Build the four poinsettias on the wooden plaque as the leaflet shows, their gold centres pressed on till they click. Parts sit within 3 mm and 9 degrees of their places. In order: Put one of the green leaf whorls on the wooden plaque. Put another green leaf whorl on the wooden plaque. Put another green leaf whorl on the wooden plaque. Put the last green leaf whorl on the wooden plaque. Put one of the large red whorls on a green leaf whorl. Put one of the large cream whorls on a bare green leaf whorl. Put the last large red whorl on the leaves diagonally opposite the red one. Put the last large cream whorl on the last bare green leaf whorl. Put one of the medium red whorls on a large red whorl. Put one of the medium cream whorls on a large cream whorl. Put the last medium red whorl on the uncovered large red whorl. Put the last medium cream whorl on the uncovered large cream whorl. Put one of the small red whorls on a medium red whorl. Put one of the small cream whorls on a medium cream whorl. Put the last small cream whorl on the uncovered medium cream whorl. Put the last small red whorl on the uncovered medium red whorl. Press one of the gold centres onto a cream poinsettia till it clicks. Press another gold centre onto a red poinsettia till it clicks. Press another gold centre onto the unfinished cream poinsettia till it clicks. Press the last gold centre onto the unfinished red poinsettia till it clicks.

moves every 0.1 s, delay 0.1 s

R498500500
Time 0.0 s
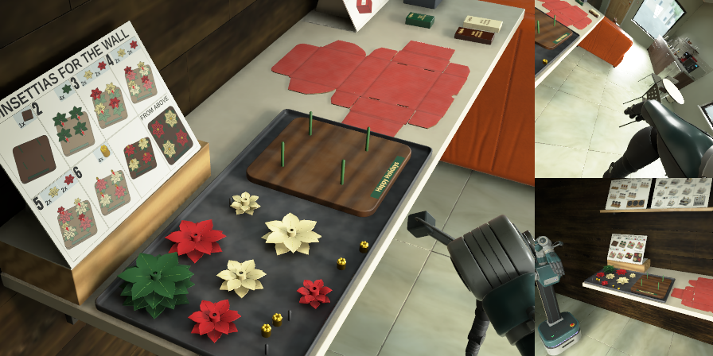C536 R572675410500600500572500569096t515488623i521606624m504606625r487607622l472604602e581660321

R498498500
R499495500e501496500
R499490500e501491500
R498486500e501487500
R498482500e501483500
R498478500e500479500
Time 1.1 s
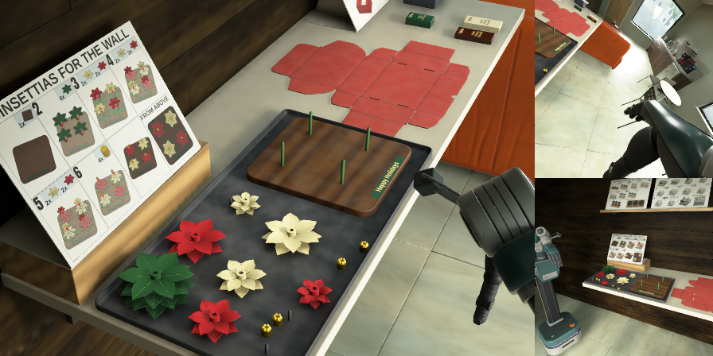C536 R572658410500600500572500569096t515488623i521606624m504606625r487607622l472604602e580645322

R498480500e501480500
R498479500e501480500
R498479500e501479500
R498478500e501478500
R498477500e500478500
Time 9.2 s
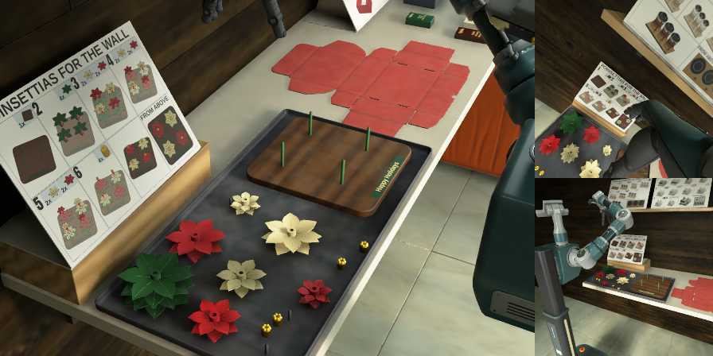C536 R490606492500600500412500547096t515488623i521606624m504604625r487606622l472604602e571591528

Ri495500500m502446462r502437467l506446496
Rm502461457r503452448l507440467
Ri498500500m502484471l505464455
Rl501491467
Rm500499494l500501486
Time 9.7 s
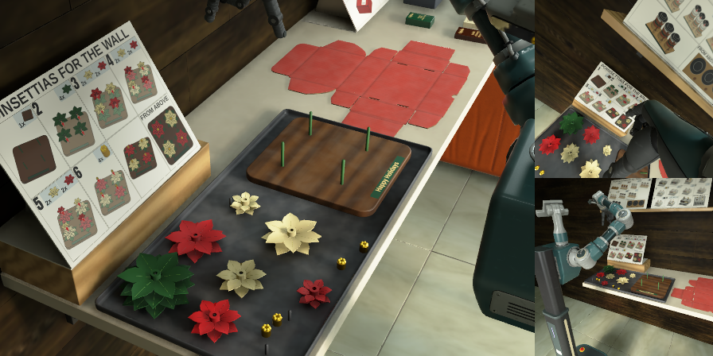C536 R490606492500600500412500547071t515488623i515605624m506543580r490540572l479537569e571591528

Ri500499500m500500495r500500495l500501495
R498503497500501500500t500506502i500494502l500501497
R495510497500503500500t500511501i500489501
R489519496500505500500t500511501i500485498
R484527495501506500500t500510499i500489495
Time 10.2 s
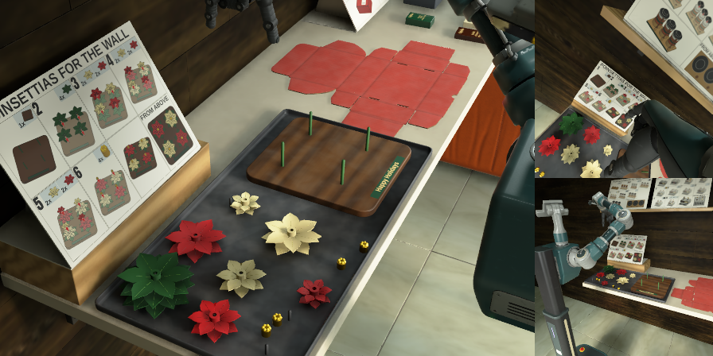C536 R488609491500600499413500550058t515496625i515595626m506543574r490540566l478539560e570592527

R479537493501506500500t500509495i500490488
R475544493500507500500t500511489i501489485
R473549493500507500500t500511484i501489489e478515495
R473550494500507500500t501510487i501490495e478515493
R474550493500507501500t501511493i501491499
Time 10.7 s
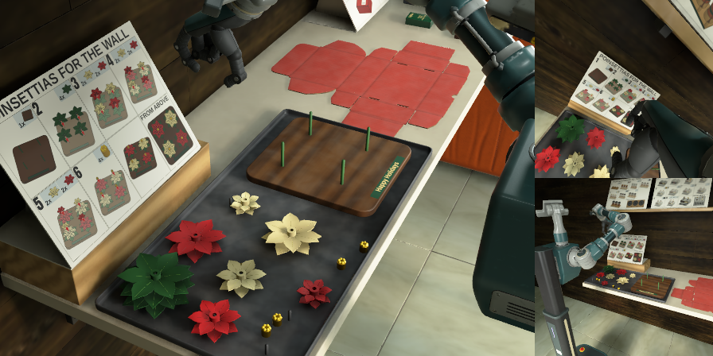C536 R476630489501600500420501560030t516514611i516575608m506543574r490540566l478539560e561598526

R475550493501508501500t501510497
R476551494501507500500t500503499i500497499
R477552494500507500500t500508497i501491496m500500498r500501498l501500498e476522489
R478552494500507501500t500499500i500499500m500500501r500501500l501500500e477522488
R479552494501507501500t501501501m500500501r500500501
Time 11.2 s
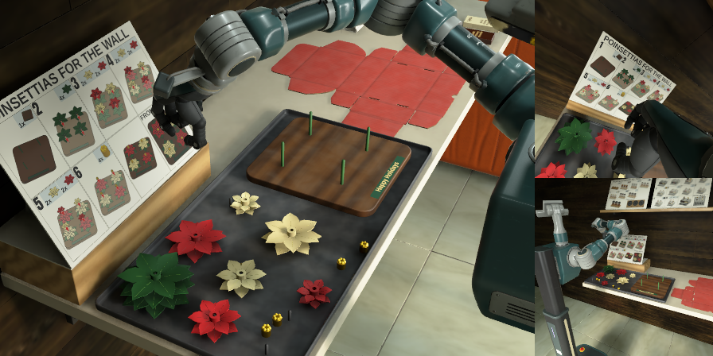C536 R463657486501600500428501570012t517527605i518564606m506543573r490540565l479539559e549608521

R481553495501507501500i499504502l500500501
R482554495500507501500
R484554496500507500500i500501500e480528484
R485554496500507500500
R488554496501507501500
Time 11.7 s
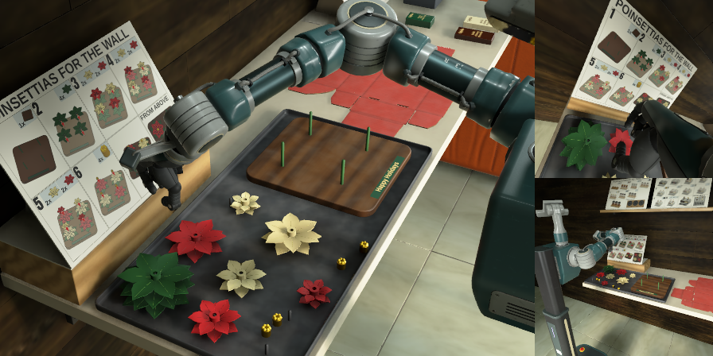C536 R453685485501600500438501578014t518526607i517568608m506543574r490540566l479539560e537622514

R491556496501507501500
R494550498500507501500e488531485
R497541499500506500500e492523487
R500528499
R501518498
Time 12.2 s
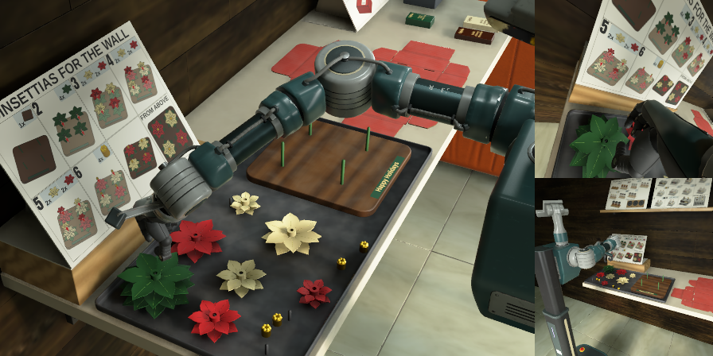C536 R449710484500600500447500585015t518526607i517568608m506543574r490540566l479539560e531637506

R501510499
hold
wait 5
R501499499
hold
hold
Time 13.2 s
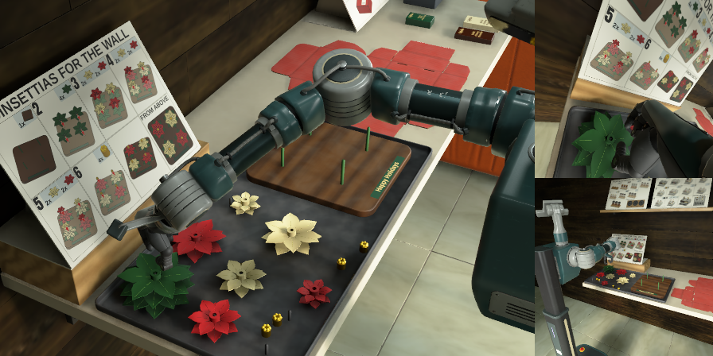C536 R449714483500600500447500585015t518526607i517568608m506543574r490540566l479539560e530640505

R501500499
R501502498
R502507497
R502514496
R502519496
R501517497500501501500
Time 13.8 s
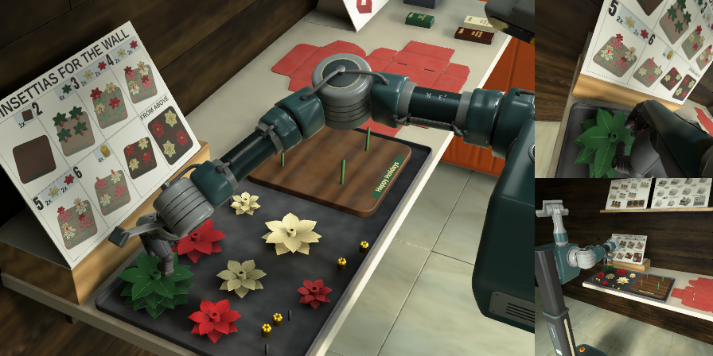C536 R449718483500600500447500585015t518526607i517568608m506543574r490540566l479539560e530642505

R501510498
R501503499
hold
hold
R500500500
R499502500
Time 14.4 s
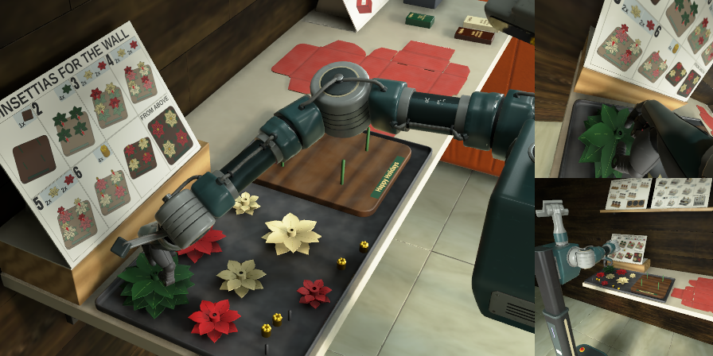C536 R450722482499600500448500585015t518526607i517568608m506543574r490540566l479539560e530646504

R498503501
R497503501
R498504501
R499505500e500509498
R500505500e499511498
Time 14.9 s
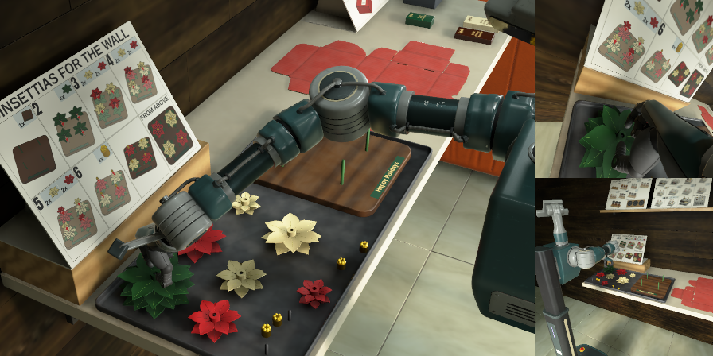C536 R448724483500600500448500585015t518526607i517568608m506543574r490540566l479539560e529647503

R501505499e500512499
R501505499
R501499499e500499499
hold
hold
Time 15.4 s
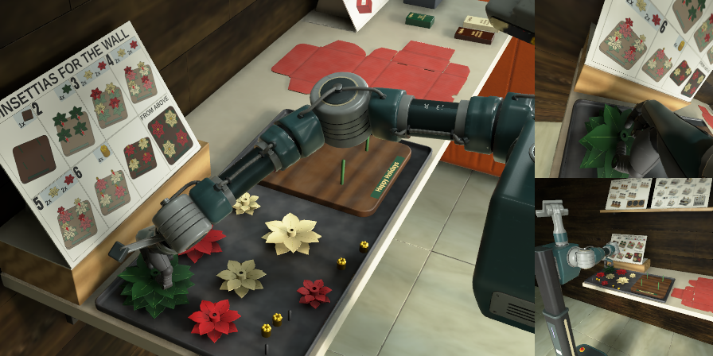C536 R448725483499600500448500585014t518526606i517568608m506543574r490540566l479539560e530650503

hold
hold
hold
R502501499t500504500i500496500
Rt500505500i500495500
Ri501495500
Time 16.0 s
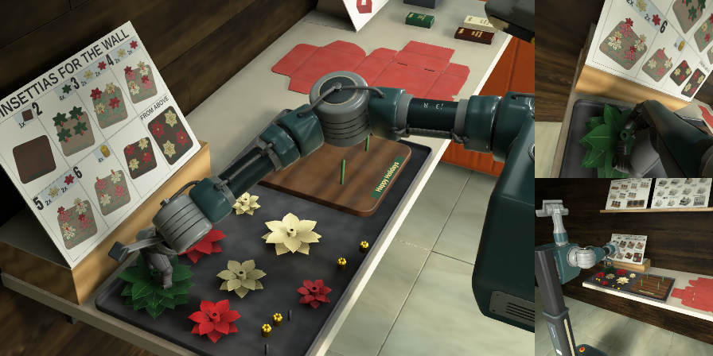C536 R448725483499600500448500585012t518528607i517565608m506543574r490540566l479539560e530649503

R501501500500500499500t500503500i501495500
Ri501495500
Ri500495501
Rt500500499i500499499r500500499
Rt500503498i500497498m500500498r500500498l500500498
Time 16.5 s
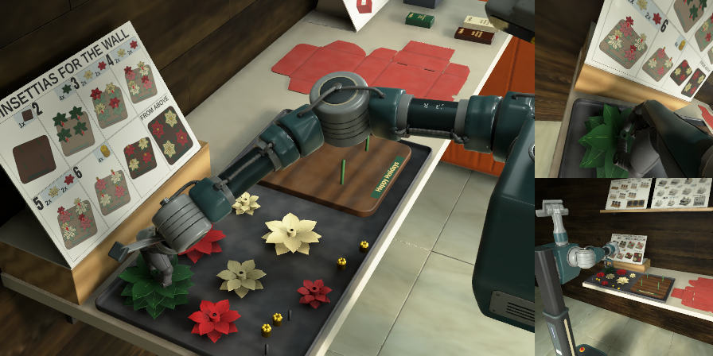C536 R448725483500600500448500585006t517531607i518559608m506543574r490540566l479539560e530650503

Rt501507496i501495496m500500497r500500497
Rm500500497r500500497l501500497
Rt501507497i502492496m500500497r500500497
R501499499m500500497r500500497l501501498
R501495499m500500497r500500497l500500498
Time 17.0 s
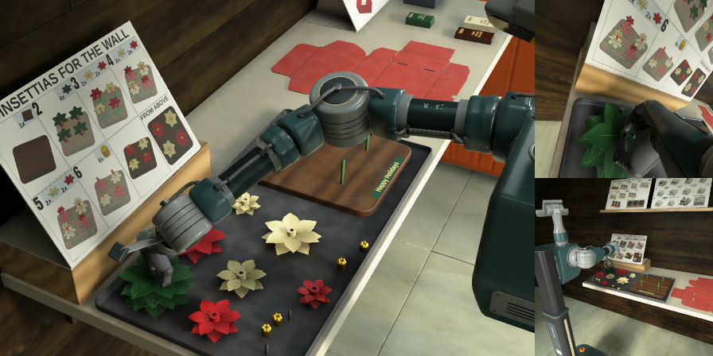C536 R448726483500600500448500585004t518533606i518560607m506543570r490540563l479539556e530650503

R500490499t500506497m500500497r500500497l500500498
R500481499
R502475500m500500497r500501497l500501498
R511473508500501500500
R520475518500502500500
